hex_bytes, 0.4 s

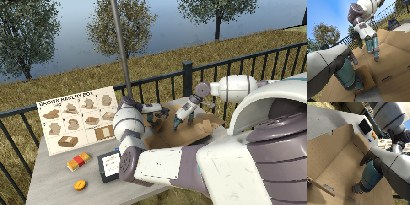R 97 700 925, -13 96 24, -89 0 -46, 54, tips 18 6 152, 20 107 154, 9 54 91. L -21 678 962, 33 93 16, -83 37 -42, 23, tips 24 -28 133, 25 -88 135, 8 -54 93. Base. Camera 722, -5 49 87, 99 10 0

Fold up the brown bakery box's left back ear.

80080080080080080090B8008008008008008008008008007F97968F86F77FB807CF3800800800800800800800800800800800800
